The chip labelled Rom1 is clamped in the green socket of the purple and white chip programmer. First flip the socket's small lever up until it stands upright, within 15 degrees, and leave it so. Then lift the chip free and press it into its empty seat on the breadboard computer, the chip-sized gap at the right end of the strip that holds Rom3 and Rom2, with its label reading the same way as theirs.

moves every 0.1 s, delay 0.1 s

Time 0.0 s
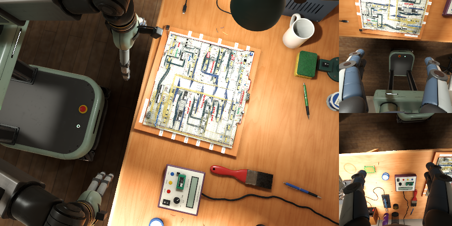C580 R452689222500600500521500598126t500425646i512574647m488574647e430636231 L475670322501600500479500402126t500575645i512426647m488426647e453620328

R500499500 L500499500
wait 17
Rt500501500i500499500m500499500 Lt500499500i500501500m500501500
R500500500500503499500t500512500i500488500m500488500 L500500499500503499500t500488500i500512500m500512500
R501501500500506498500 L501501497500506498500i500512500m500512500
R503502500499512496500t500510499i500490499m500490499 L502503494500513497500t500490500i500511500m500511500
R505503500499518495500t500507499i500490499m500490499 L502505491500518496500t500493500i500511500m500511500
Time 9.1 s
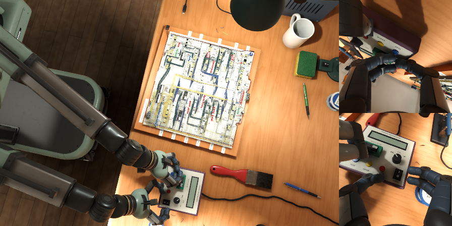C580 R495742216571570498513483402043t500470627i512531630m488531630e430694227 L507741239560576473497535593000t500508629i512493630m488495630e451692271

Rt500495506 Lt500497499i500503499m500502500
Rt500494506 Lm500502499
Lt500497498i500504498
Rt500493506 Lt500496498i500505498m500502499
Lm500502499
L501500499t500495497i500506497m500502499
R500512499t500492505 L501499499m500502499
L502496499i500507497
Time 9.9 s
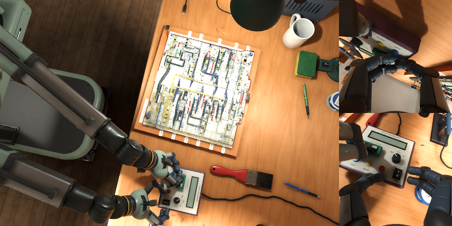C580 R495741215571570498513484402044t500469629i512531630m488531630e430694227 L507741239560576473497535593000t500507629i512493631m488497629e451692271

L503493499t500496498i500505498m500501500
Rt500492505 L505490499t500497498i500504498
Rt500492506 L507488499t500496497
L509488499t500495496i500504497m500501499
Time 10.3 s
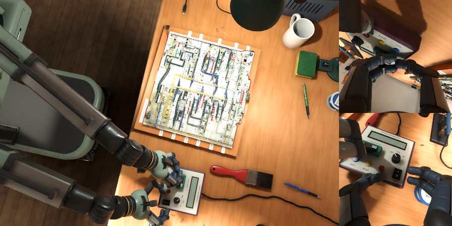C580 R495741215571570498513484402045t500469629i512531630m488531630e430694227 L507739239560576473497535593000t500508630i512494631m488497629e452690271

Rt500492506 L510492499t500494496i500504497m500502498
L510494499i500504498
Rt500491505 L511495498
L511496497t500495497i500503499m500502499
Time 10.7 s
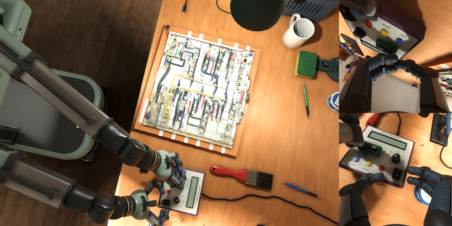C580 R495741215571570498513484402045t500469630i512531630m488531630e430694227 L510736239560576473497535593000t500506628i512497628m488497629e454688271

L511497497
L509498497
Rt500491505 L507499498
Lm500503499
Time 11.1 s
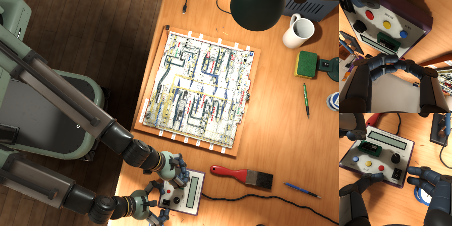C580 R495741215571570498513484402045t500468630i512531630m488531630e430694227 L513735239560576473497535593000t500505628i512497629m488497629e457687270

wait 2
L501501499
L500500499t500499499i500499500m500499500
L499500499t500505500i500493501m500493501
R500512501t500491505 L498499500t500510502i500489502m500489502
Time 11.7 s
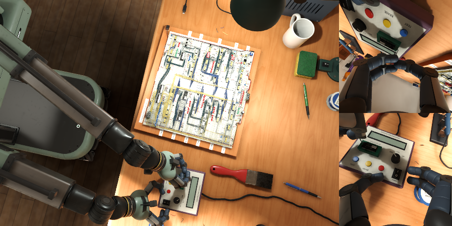C580 R495741215571570498513484402045t500468630i512531630m488531630e430694227 L513735238560576473497535593000t500506628i512495629m488496629e457687270

R500509501 L498497501i500490502m500490502
R500505501 L498494501t500506501m500493501
R500502501 L496488502m500497500
R501499501t500491504 L494482504
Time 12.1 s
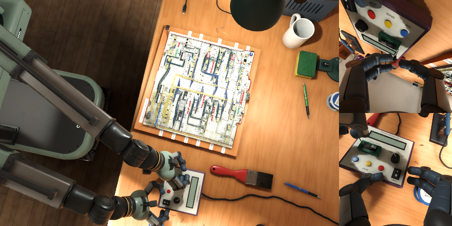C580 R495741215571571498513483402046t500467631i512531630m488531630e430693227 L512733239560576473497535593012t500515630i512486631m488486631e456685270

R501496502 L491476510
R501493502t500501500i500495500m500495500 L490471517
R500491502t500507497 L489470529
R500490502499502499500i500495500m500495500 L489471541
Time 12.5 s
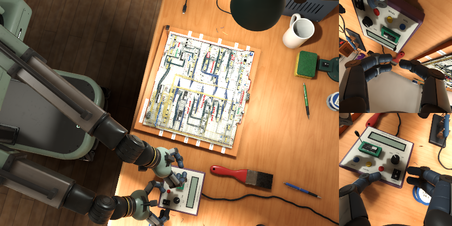C580 R495739215571571497514482403044t500466632i512527630m488527630e430691227 L508724244560576473497535594013t500516630i512486631m488486631e452677275

R502487505499504500500 L490475553
R504485508500506500500t500503499 L491480561
R508482515500508500500t500503499 L493485566
R512483521500509500500t500505498i500498499m500498499 L494489568
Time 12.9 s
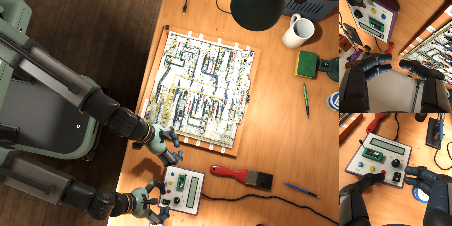C580 R496734217570571493508482402036t500471629i512525630m488525630e431688232 L505717263560576473497535593013t500516630i512486631m488486631e447671293

R516486525500510500500t500501500i500499500m500499500 L495491569
R517492526500510500500t500503499i500497499m500497499 L496493569
R517497524500510500500t500500501i500501501m500501501 L498495569
R516501522500509500500 L499496569
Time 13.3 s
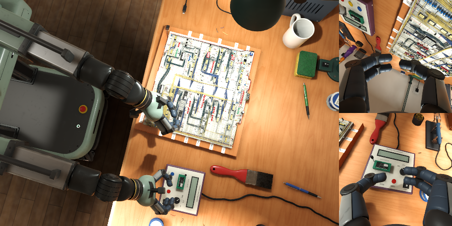C580 R502731226569571485496482402032t500474629i512523630m488523630e436685242 L503714287560576473497536593013t500516630i512486631m488486631e444669314

R515505518500507500500 L500497569
R513507515500506500500 L501498569
R510507510500505500500 L503499569
R507506507500504500500 L504499567
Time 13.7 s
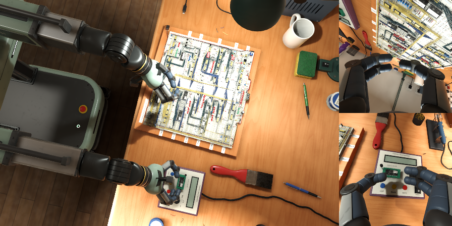C580 R506733231567571479489482402033t500474629i512525631m488525631e441687249 L504714311560576473497536593013t500516630i512486631m488486631e443668333

R505505505500503501500 L505499560
R503504503 L505499550
L505499536
L504499524
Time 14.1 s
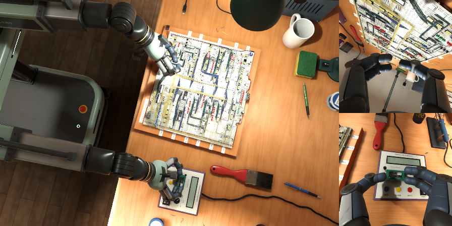C580 R508735232566572477486482403034t500474629i512525631m488525631e443688251 L505714329560576473497536593013t500516630i512486631m488486631e444668348

hold
L501500505
hold
hold
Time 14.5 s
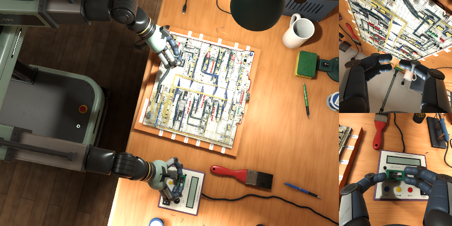C580 R508735232566572477486482403034t500474629i512525631m488525631e443688251 L506714333560576473497535593013t500516630i512486631m488486631e444668351

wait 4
R500500499 L500499499
hold
hold
hold
R502503499500501499500
R504507498
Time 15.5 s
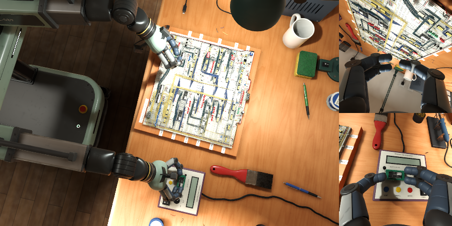C580 R508735232566571477486482403034t500474629i512525631m488525631e443688251 L506714332560576473497535593013t500516630i512486631m488486631e444668350

R505510498
R504508499
R502505500
R501503500
